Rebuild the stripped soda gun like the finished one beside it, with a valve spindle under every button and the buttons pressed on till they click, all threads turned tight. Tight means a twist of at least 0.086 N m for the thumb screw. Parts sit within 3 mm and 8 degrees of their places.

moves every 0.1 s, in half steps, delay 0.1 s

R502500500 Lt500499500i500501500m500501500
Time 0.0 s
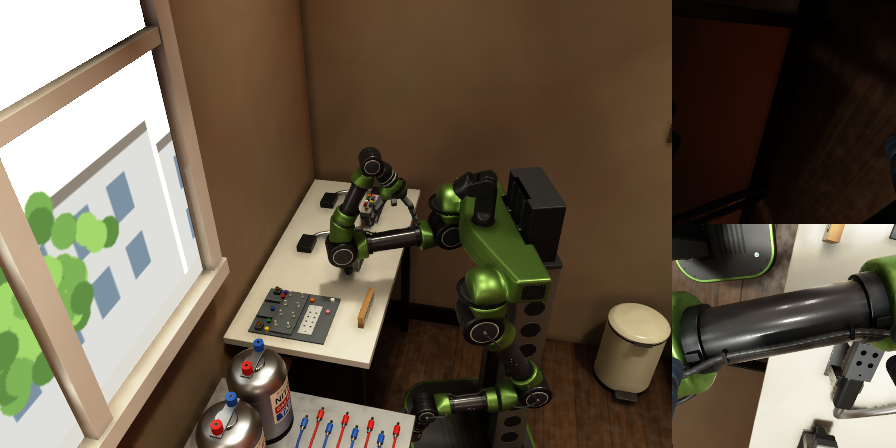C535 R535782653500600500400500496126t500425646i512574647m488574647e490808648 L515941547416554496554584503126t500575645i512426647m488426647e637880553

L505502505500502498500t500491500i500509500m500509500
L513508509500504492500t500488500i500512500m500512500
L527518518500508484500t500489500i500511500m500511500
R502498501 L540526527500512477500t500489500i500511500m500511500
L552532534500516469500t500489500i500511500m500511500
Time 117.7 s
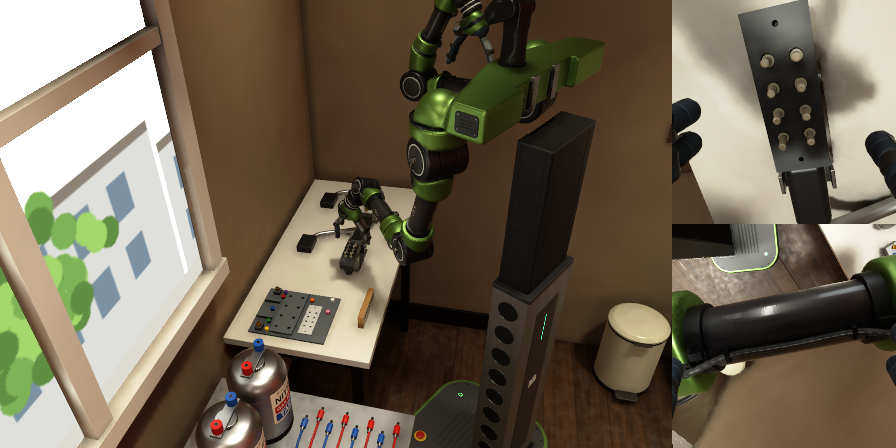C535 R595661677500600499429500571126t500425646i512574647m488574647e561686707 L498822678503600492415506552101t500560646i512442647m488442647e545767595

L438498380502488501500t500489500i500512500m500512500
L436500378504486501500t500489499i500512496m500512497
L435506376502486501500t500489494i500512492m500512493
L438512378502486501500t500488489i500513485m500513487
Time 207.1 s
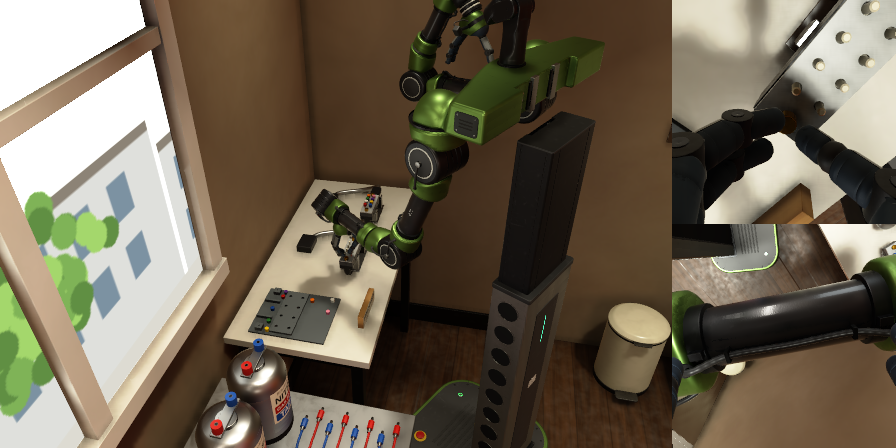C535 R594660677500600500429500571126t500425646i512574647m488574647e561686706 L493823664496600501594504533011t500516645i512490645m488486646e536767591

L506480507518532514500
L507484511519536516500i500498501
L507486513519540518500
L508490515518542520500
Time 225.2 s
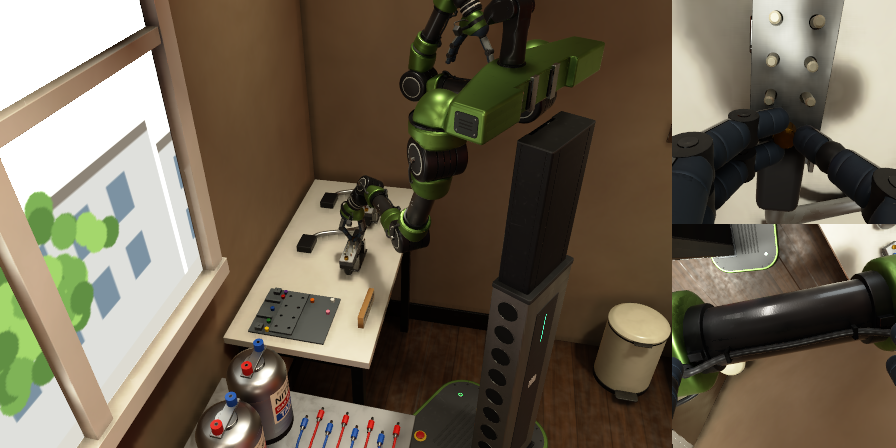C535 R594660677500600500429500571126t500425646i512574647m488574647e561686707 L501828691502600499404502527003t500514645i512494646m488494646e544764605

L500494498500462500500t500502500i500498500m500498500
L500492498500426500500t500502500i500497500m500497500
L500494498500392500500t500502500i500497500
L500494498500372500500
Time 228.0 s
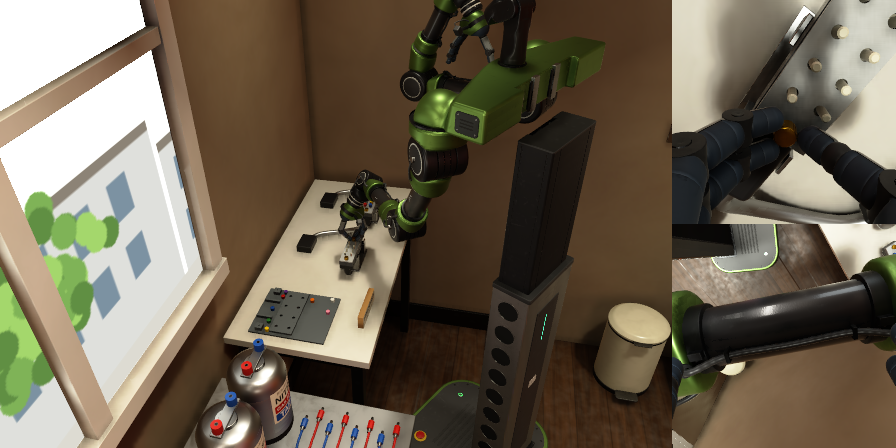C535 R595660677500600500429500571126t500425646i512574647m488574647e561686706 L502828691503600502406503466010t500518645i512491646m488490646e542759613

L500500498498356500500t500497501m500504501
L499500496498362500500t500502500i500504500m500505500
L500500494498402500500t500498499i500501499m500501499
L501498496498446500500t500494498i500502499m500503498
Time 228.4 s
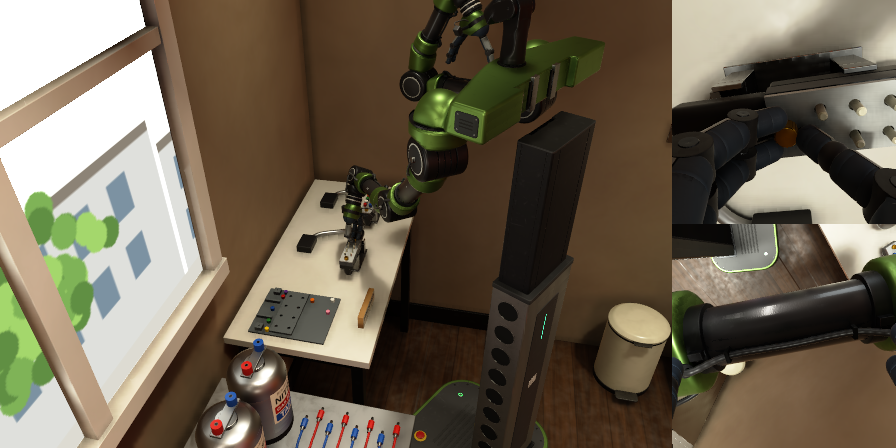C535 R595661677500600500429500571126t500425646i512574647m488574647e561686706 L501828692501600503459504409007t500517645i512494647m488493647e536750625

Lt500491496i500505497m500506496
L500498498500502500500t500491497i500506497m500508496
L500498500500546500500i500506497m500508496
L502498500500592500500
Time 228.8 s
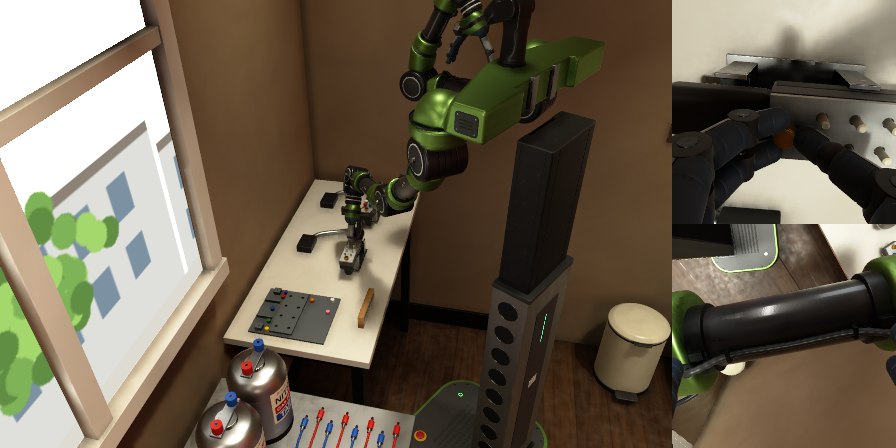C535 R595661677500600500429500571126t500425646i512574647m488574647e561685706 L501828691501600503470503405004t500515644i512494646m488493646e534747629

L501496498500624500500
L501496498500640502500i500505498m500506498
L501496498500644502500
L501498498500644502500
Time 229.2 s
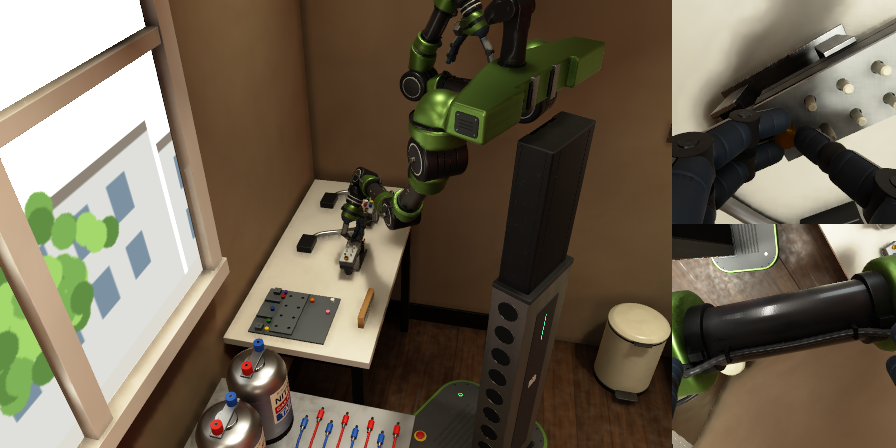C535 R595660677500600500429500571126t500425646i512574647m488574647e561686706 L502828691503600502417503444004t500515645i512495645m488493646e539754621

L501496498500636502500
L501496496502622501500t500494498i500503499m500505498
L500496498502584501500t500498499i500501499m500502499
L500494498502538501500t500501500i500499500m500499500
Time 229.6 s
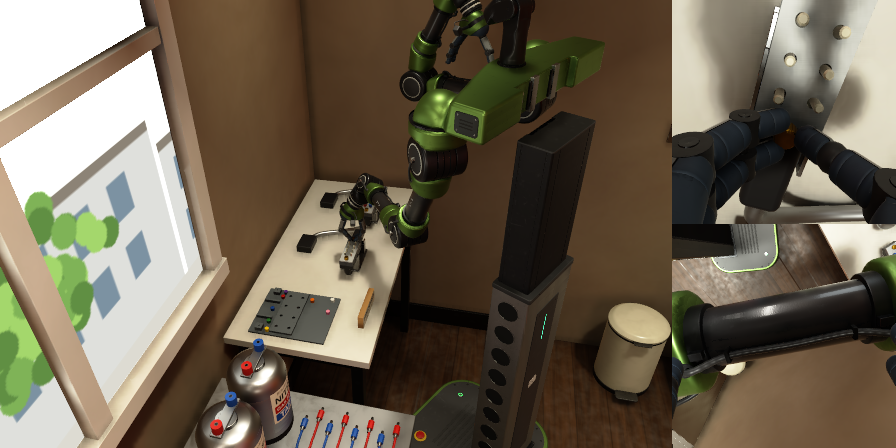C535 R594660677500600500429500571126t500425646i512574647m488574647e561686707 L501828691504600499401504514004t500515645i512495645m488493646e543762608

L500492498500480502500t500502500i500498500m500498500
L500492498500432502500t500503500i500497500m500497500
L500494498500394502500
L500496500500372502500t500501500
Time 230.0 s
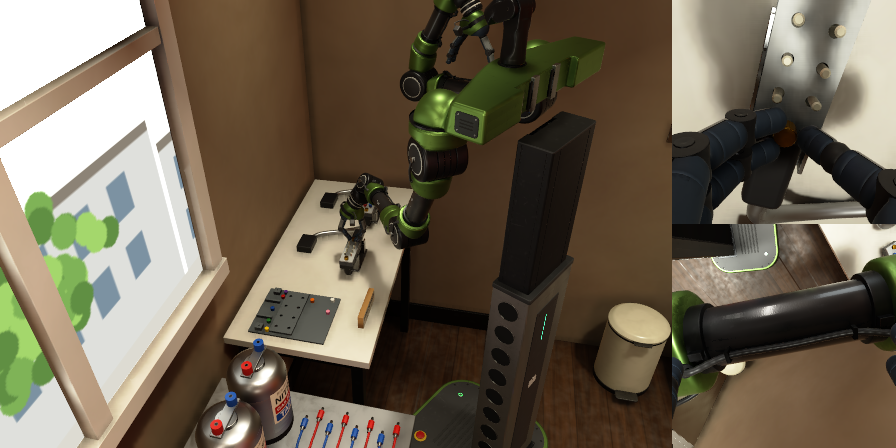C535 R595660677500600500429500571126t500425646i512574647m488574647e561686707 L501828691503600500400503502009t500518645i512492646m488490647e543762607

L500498500500362500500t500498500
L500500498500358500500t500497501i500502501m500505500
L499500496498356500500t500496501
L499500496498364500500t500499500i500503501m500505500
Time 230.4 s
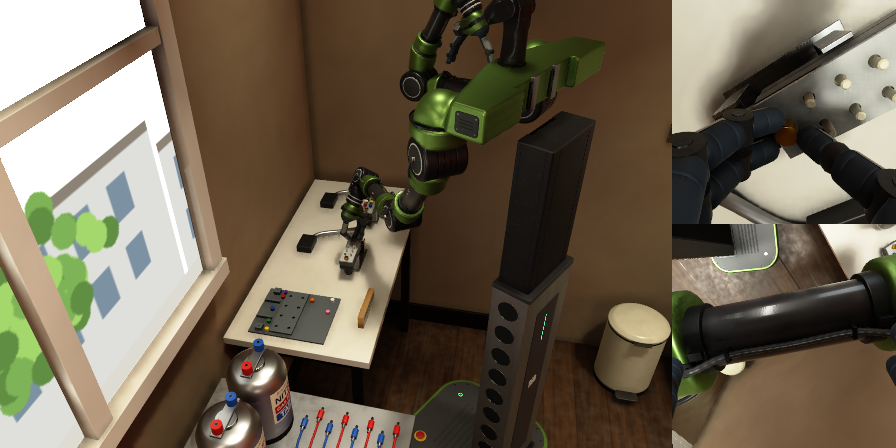C535 R595661677500600500429500571126t500425646i512574647m488574647e561686706 L501828692503600503421504439009t500517645i512491646m488490647e540755619

L500500494496402501500t500498499i500500499m500501499
L501500496t500494497i500503498m500503498
Lt500491496i500505497m500506497
L501498498500502500500m500507497
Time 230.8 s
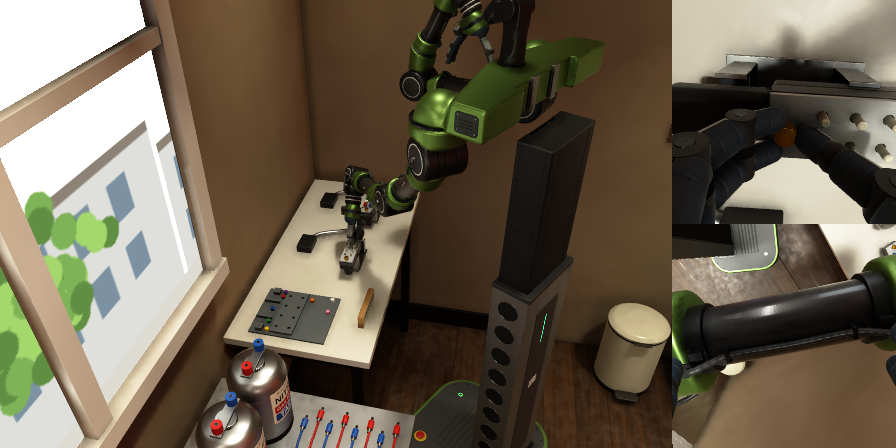C535 R595661677500600500429500571126t500425646i512574647m488574647e561686706 L501828692501600502471502404005t500515645i512493646m488493646e534747628

L502496500502546500500t500492497i500506498m500507497
L502496500502590500500
L503496497502624500500
L503496497500640502500
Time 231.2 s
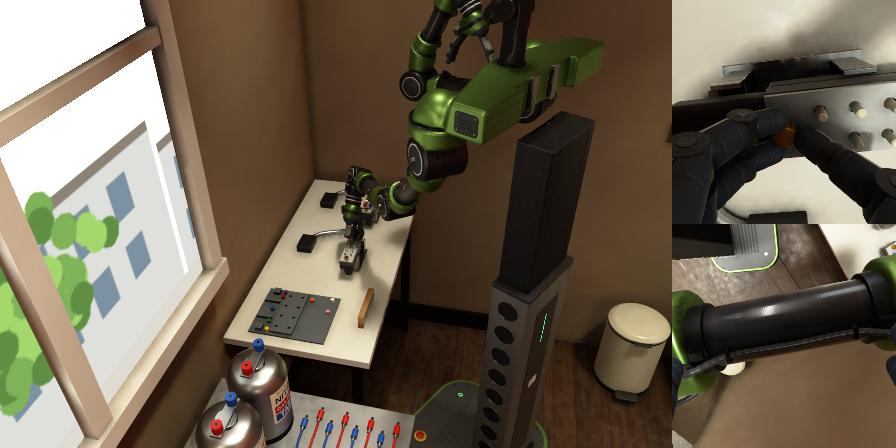C535 R594660677500600500429500571126t500425646i512574647m488574647e561685706 L501828692502600503446503416004t500515644i512494646m488494646e536749626

L503498497500646502500
L503498495500646502500
L503496495501636504500
L501496496501620504500
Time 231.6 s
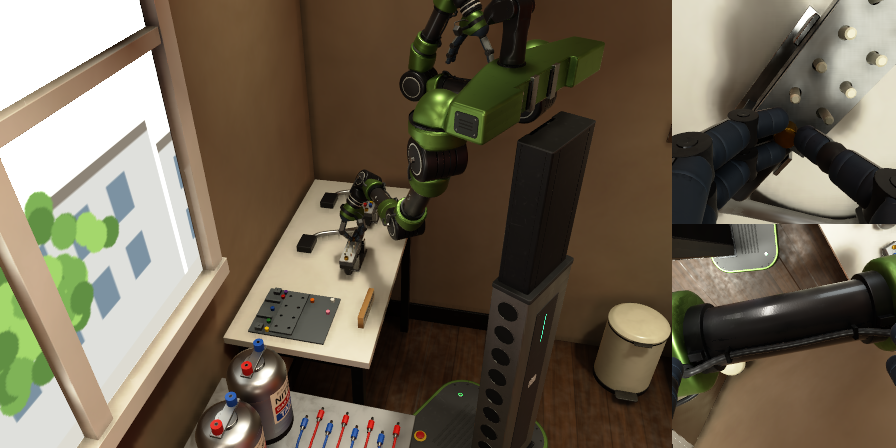C535 R594660677500600500429500571126t500425646i512574647m488574647e561686706 L502828692504600501402504481004t500515645i512494646m488495646e542759614

L501496496501584504500
hold
hold
hold
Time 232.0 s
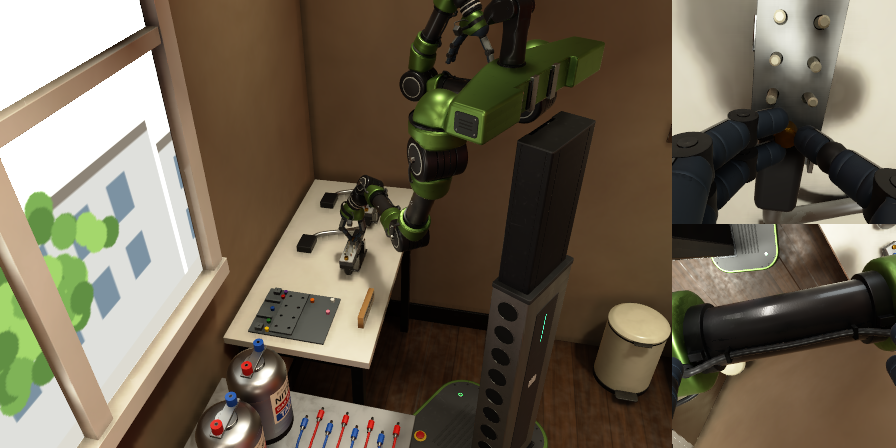C535 R595661677500600500429500571126t500425646i512574647m488574647e561686707 L502828691503600499403503525004t500515645i512494646m488494646e544763605

hold
hold
Lt500496499i500503499m500502499
L499494496500494500500t500501500i500501500m500501500
L499492496500464500500t500502500i500498500m500499500
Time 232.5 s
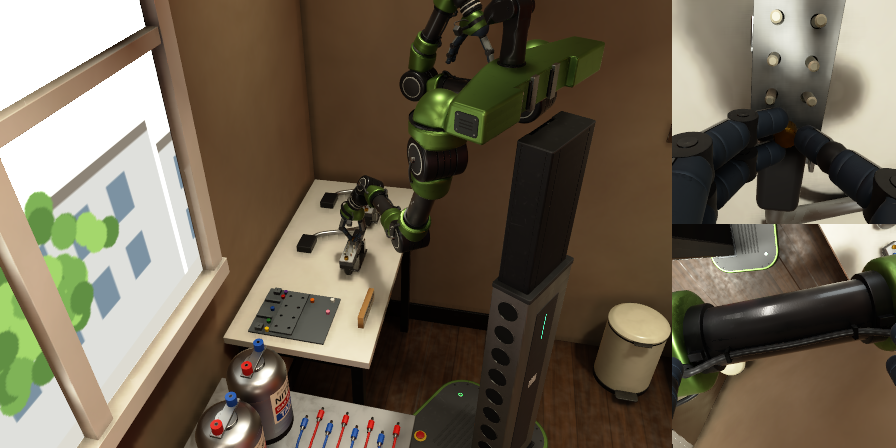C535 R595661677500600500429500571126t500425646i512574647m488574647e561686707 L502828691502600499404502527004t500515645i512494646m488494646e544764605

L500492498500428500500t500503500i500497500m500497500
L500494498500394500500
L500496498500372500500
L500498498500360500500t500499500
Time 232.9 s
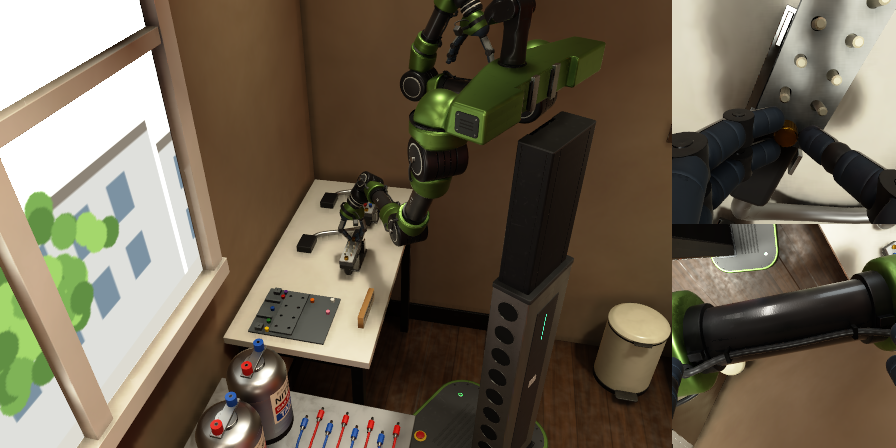C535 R595660677500600500429500571126t500425646i512574647m488574647e561686706 L502828691503600501401503485010t500518645i512491646m488491647e543761610

L500500498499356502500t500497501i500503501
L500500498499356502500t500496500i500504500
L499500496496364501500t500501500i500504500
L499500494498402500500t500498499i500501499m500502499
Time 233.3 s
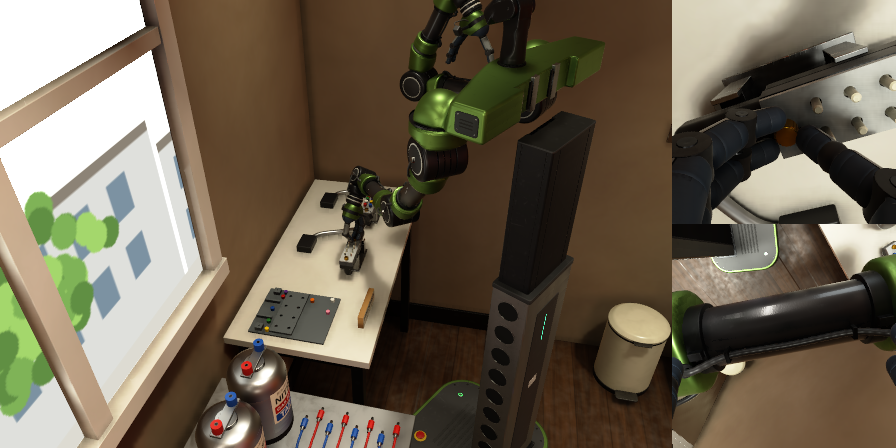C535 R595661677500600500429500571126t500425646i512574647m488574647e561686706 L501828692502600503443504418007t500516645i512493647m488491646e538752623

L499498496498446500500t500494498i500502499m500504499
L500498498t500491496i500505497m500507497
L500498500500504500500t500493498m500506498
L500498500502546500500t500495498i500504498
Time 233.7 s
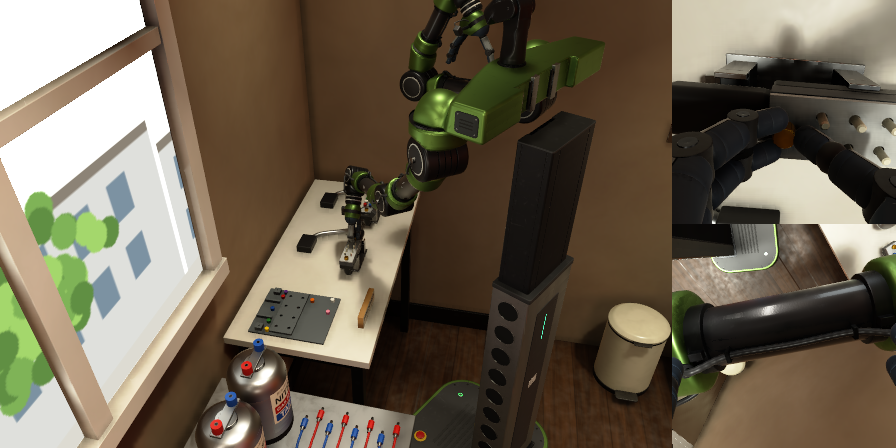C535 R595661677500600500429500571126t500425646i512574647m488574647e561686706 L501828691500600502472502404004t500514644i512494646m488492646e534747629

L502496500502590500500t500496499
L501498498500624500500t500494498
L501498498500640500500t500493498
L501498498500646502500t500492497i500505498m500505498
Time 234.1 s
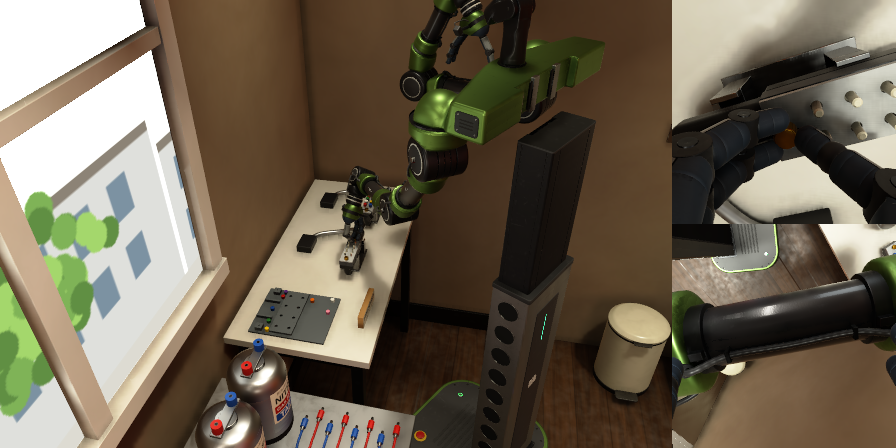C535 R595660677500600500429500571126t500425646i512574647m488574647e561686706 L502828692502600503438503421005t500515645i512494646m488493646e538751624

L501498496500646502500t500491497
L501496496501638504500
L501496498501620504500t500494498i500503499m500504499
L500496498501582504500t500498499i500501499m500501499
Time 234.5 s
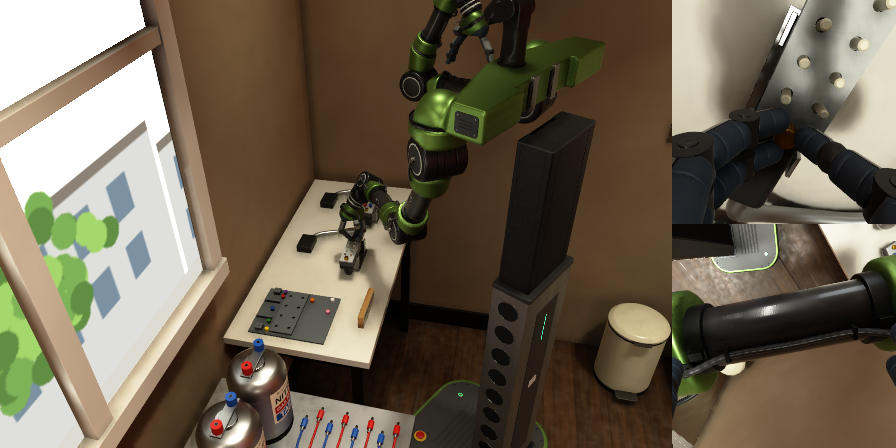C535 R594660677500600500429500571126t500425646i512574647m488574647e561686707 L501828691504600500400504499004t500515645i512495645m488493646e543761611

L500494498502538501500t500501500i500499500m500499500
L500494498502482501500t500502500i500497500m500498500
L500492498502434500500t500503500i500497500m500498500
L500494498500396500500
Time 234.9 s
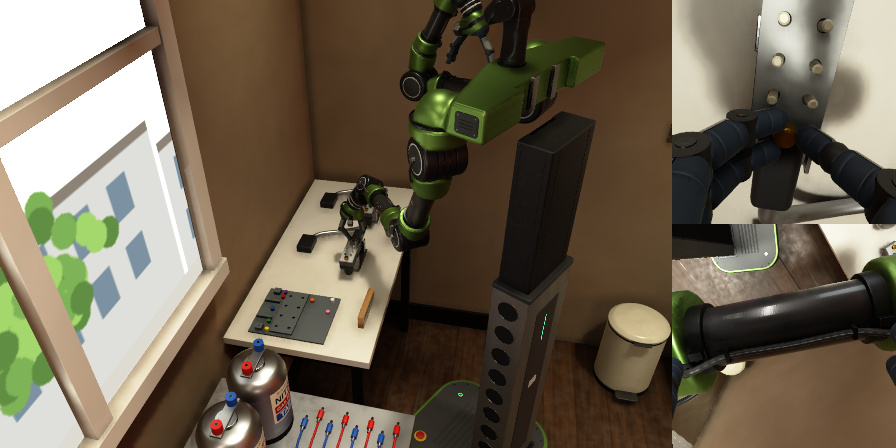C535 R595660677500600500429500571126t500425646i512574647m488574647e561686707 L501828691503600500401503516008t500517645i512493646m488491646e544763606

L500496500500372500500t500501500
L500498500498362500500t500498500
L500500498499356502500t500497501i500502501m500503501
L499500496498356500500t500497501i500503501m500504501
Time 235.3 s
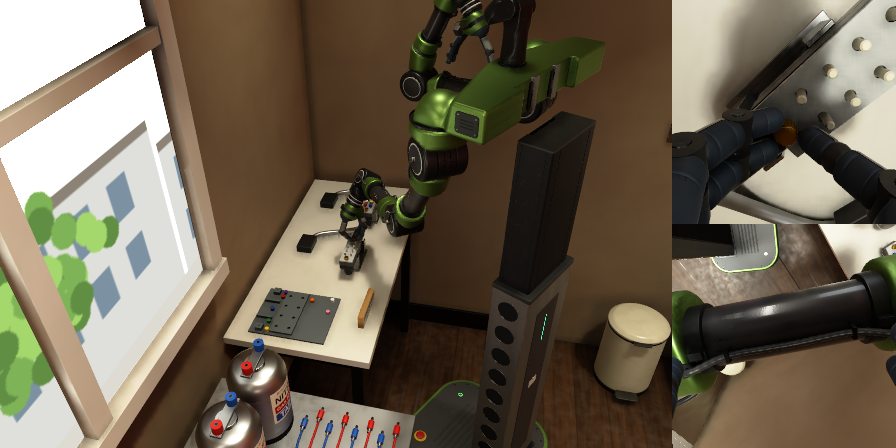C535 R595661677500600500429500571126t500425646i512574647m488574647e561686706 L502828692503600502410504457010t500518645i512491646m488490646e541757616

L499500496498362500500t500501500m500504500
L500500494498402500500t500498499i500500499m500501499
Lt500494498i500502498m500503498
L501498498t500492497i500504498m500505497
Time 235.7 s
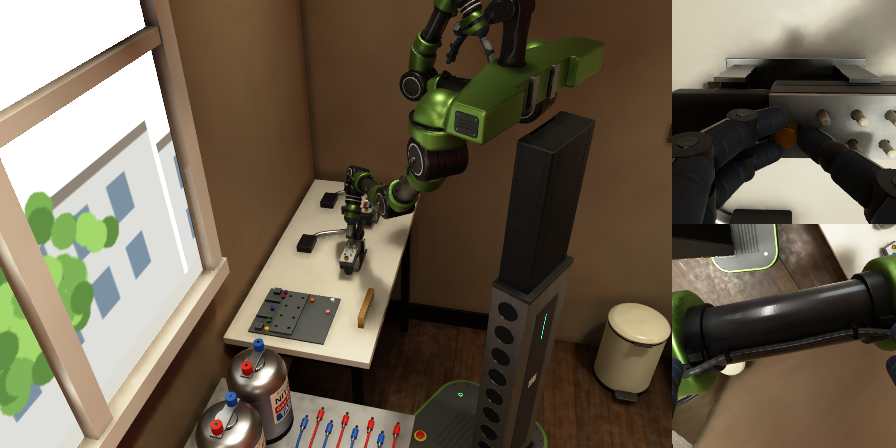C535 R595661677500600500429500571126t500425646i512574647m488574647e561686706 L501828692501600503468503405007t500516645i512493646m488492647e535748627

L500498498500502500500t500494498
L502498500500546500500
L502498500500590500500
L501496498500624500500
